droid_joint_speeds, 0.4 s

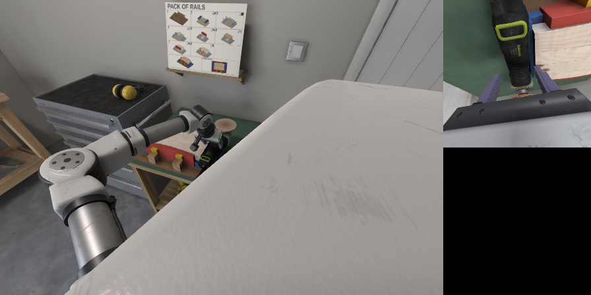R joints 4 97 96 93 96 60 -28, 623 -513 146, 14 -42 -90, 95 31 1, 70. Torso joints 666. Base. Head -52 42. Camera 222 -66 664, 46 -59 -67, -79 -62 0

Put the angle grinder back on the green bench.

[0.20, -0.09, 0.01, -0.35, -0.10, 0.00, 0.29, 0.37, 0.000, 0.000, 0.000, 0.000, 0.00, 0.00]
